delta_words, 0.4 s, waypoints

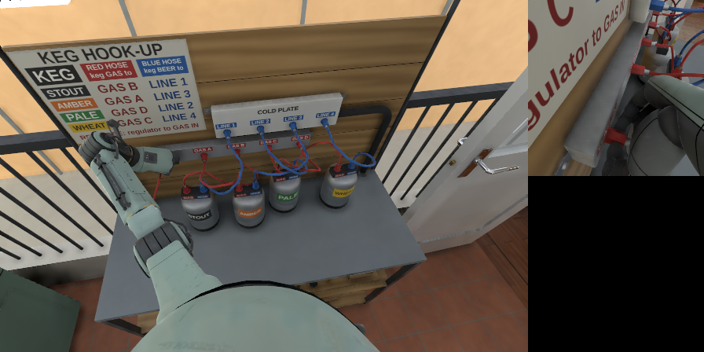R -365 683 603, -23 88 41, 97 17 17, 6, tips 21 38 130, 24 71 130, 8 54 76, -13 51 67. Base. Camera 946, 0 78 63, 100 0 0

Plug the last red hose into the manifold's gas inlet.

R down 1 near 3 tipaway 0 open 3t500496499i500503499m500500500r500500500 B500500500
